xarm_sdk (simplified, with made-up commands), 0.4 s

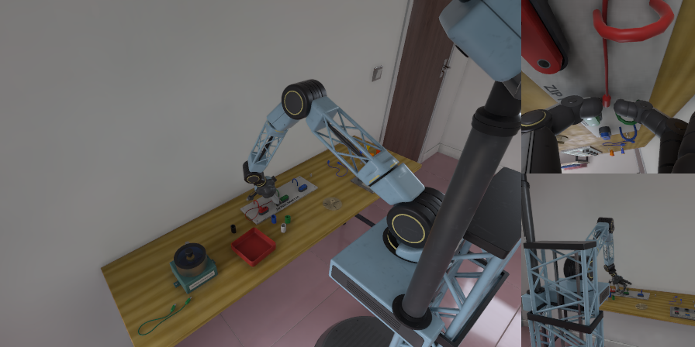R 756 -43 24, 4 -50 -87, 97 -19 15, 14, tips 0 -20 158, 30 125 157, 0 18 160, -30 125 157. Base. Camera -171 717 1051, 65 -48 -59, -62 -79 -5
arm.set_servo_cartesian([755.7, -43.5, 23.8, 170.1, 28.4, 74.2])
arm.set_gripper_position(77)
arm.move_thumb(0.0, -19.5, 158.0)
arm.move_index(30.3, 124.7, 157.0)
arm.move_middle(0.0, 17.6, 160.0)
arm.move_ring(-30.3, 124.6, 157.2)
base.move(0.0, 0.0, 0.0)

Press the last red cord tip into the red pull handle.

arm.set_servo_cartesian([755.2, -44.5, 17.6, 169.9, 28.8, 74.3])
arm.set_gripper_position(75)
arm.move_thumb(0.0, -19.4, 158.0)
arm.move_index(30.3, 124.7, 157.1)
arm.move_middle(0.0, 17.3, 159.8)
arm.move_ring(-30.3, 124.9, 156.9)
